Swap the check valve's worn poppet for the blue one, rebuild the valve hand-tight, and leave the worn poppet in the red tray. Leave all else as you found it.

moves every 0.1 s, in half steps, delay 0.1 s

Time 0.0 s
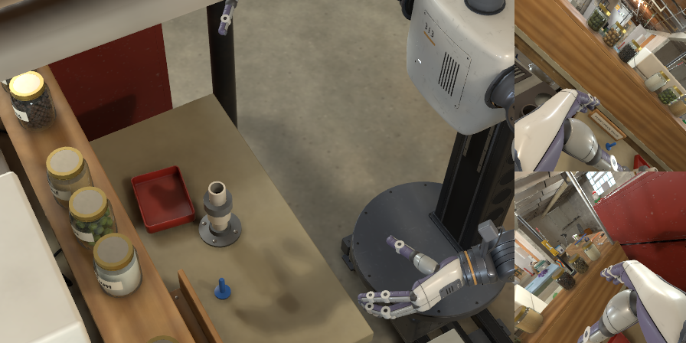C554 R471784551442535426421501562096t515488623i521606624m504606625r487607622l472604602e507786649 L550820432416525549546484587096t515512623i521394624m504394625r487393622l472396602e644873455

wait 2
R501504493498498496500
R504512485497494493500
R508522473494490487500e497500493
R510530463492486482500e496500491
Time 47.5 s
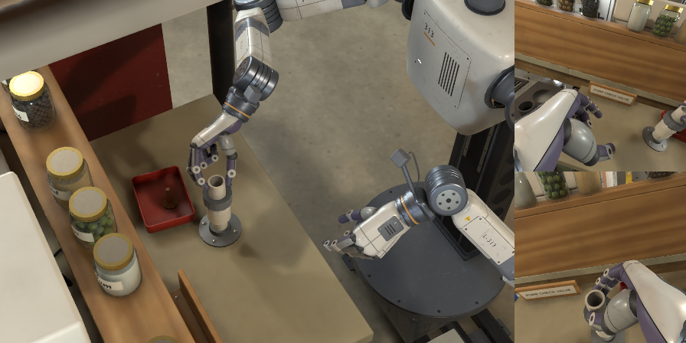C554 R477847499510570429401499485029t515522624i524566625m507566626r490543556l478542551e499841616 L535840465438567539553499585030t515484624i515422625m506456574r490460566l478461559e639860444

R500526500
R500516500t502509498i499496499m499495498
R500508500
hold
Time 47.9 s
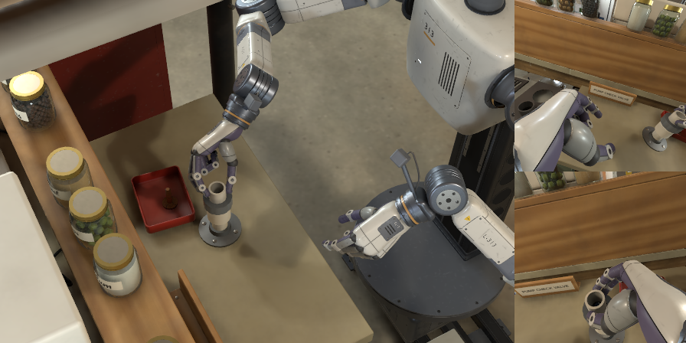C554 R477852499510569429401499485029t516522624i524566625m506565626r490543556l478542551e500844616 L535840465438567539553499585030t515484624i515422625m506456574r490460566l478461559e639860444

hold
R500500500500498500500t500508499i500497499m500497499
Rt500503500i500499500m500499500
R501500497511500504500t500499500i500501500m500501500
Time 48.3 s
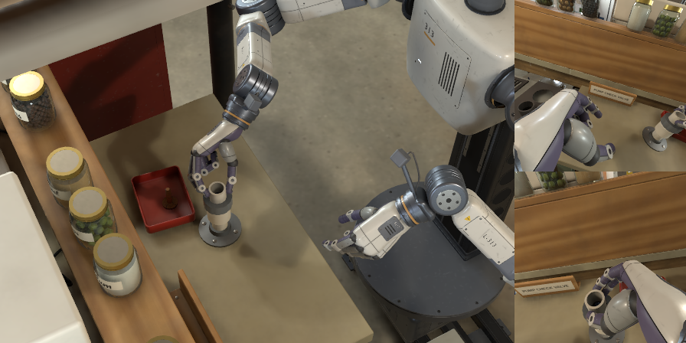C554 R477852499510569429401499485029t516521624i524566625m506565625r490543556l478542551e500844617 L535840465438567539553499585030t515484624i515422625m506456574r490460566l478461559e639860444

R503498497519504509500t500497500i500503500m500503500
R504498494527506512500t500495500i500505500m500505500
R504498494532508512500t500484500i500518500m500520500r500500503l500500503
R504498494532510514500t500475500i500528500m500528500r500499504l500499503
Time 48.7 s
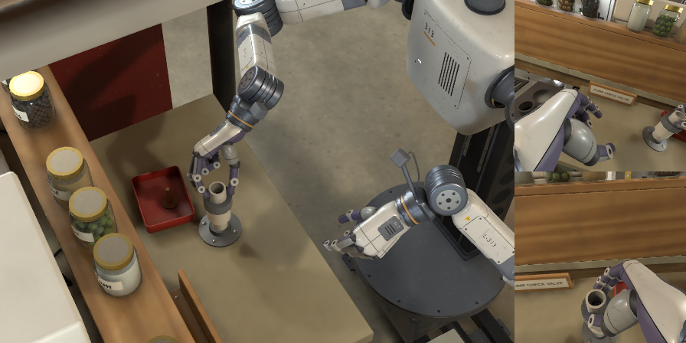C554 R477852498504580439401495487038t516517624i524571625m506570626r490543556l478542551e499841612 L535840465438567539553499585030t515484624i515422625m506456574r490460566l478461559e639860444

R504498494533510516500t499477499i500524500m500528499r500498507l501498506e494460448
R504498494533510516500t499487499i500514500r500499504l500499504
R504498494533510516500i500507500r500501504l500500503
R499502494532510514500r500500502l500500502
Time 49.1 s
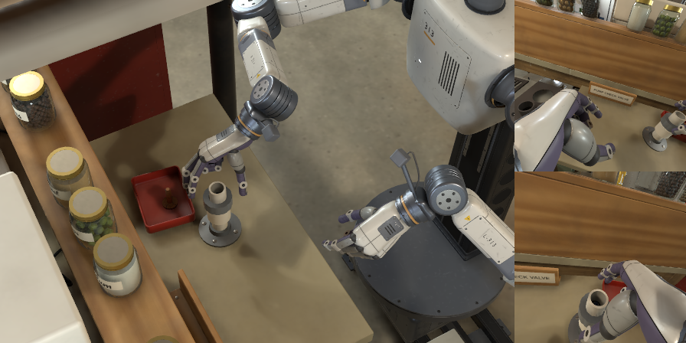C554 R477852498491591460401486492091t515493624i524598626m506600625r490541563l478540557e498833601 L535840465438568539553499585030t515484624i515422625m506456574r490460566l478461559e639860444

R495502493532508514500r500500502
R495504493532508514500
R495506493532510514500r500499501l500500501
R493504494530510513500r500499501
